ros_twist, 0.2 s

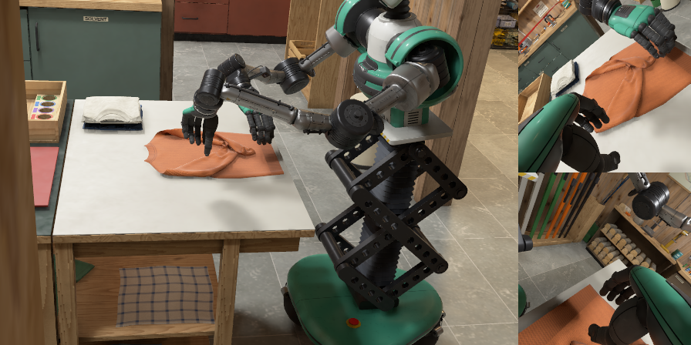R 415 36 72, -11 24 -97, -35 90 26, 45, tips 15 17 124, 21 76 125, 4 76 126, -13 77 122, -28 78 109. L 602 200 130, 0 -1 -100, -4 100 -1, 44, tips 15 -17 124, 21 -76 125, 4 -76 125, -13 -76 122, -28 -78 109. Base. Camera 867 1721 855, -23 -86 -46, -97 22 9

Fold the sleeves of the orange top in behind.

right_twist: {linear: {x: -0.019, y: 0.052, z: 0.035}, angular: {x: -0.34, y: -0.06, z: -0.51}}
right_gripper: {position: 0.044}
right_thumb: {thumb_x: 0.000, thumb_y: 0.000, thumb_z: 0.000}
right_index: {index_x: 0.000, index_y: 0.000, index_z: 0.000}
right_middle: {middle_x: 0.000, middle_y: 0.000, middle_z: 0.000}
right_ring: {ring_x: 0.000, ring_y: 0.000, ring_z: 0.000}
right_little: {little_x: 0.000, little_y: 0.000, little_z: 0.000}
left_twist: {linear: {x: 0.000, y: 0.000, z: 0.000}, angular: {x: 0.00, y: 0.00, z: 0.00}}
left_gripper: {position: 0.044}
left_thumb: {thumb_x: 0.000, thumb_y: 0.000, thumb_z: 0.000}
left_index: {index_x: 0.000, index_y: 0.000, index_z: 0.000}
left_middle: {middle_x: 0.000, middle_y: 0.000, middle_z: 0.000}
left_ring: {ring_x: 0.000, ring_y: 0.000, ring_z: 0.000}
left_little: {little_x: 0.000, little_y: 0.000, little_z: 0.000}
cmd_vel: {linear: {x: 0.000, y: 0.000}, angular: {z: 0.00}}
